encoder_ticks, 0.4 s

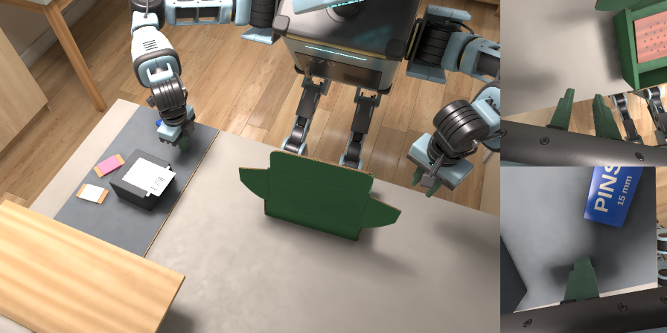R joints 145 58 -113 105 -81 83 -43, 511 -331 24, 0 0 -100, -100 5 0, 0. L joints 153 52 -100 99 110 -100 20, 507 295 164, -1 -1 -100, -45 -89 1, 28. Torso joints 294. Base. Camera 1071 152 941, -51 -25 -83, -38 92 -5
3698,2713,762,3244,1130,2987,1554,0,3785,2644,907,3179,3299,915,2279,28,294,0,0,2048

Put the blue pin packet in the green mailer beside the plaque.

3762,2787,767,3282,1152,3055,1517,46,3782,2643,905,3180,3297,917,2280,28,296,0,0,2048
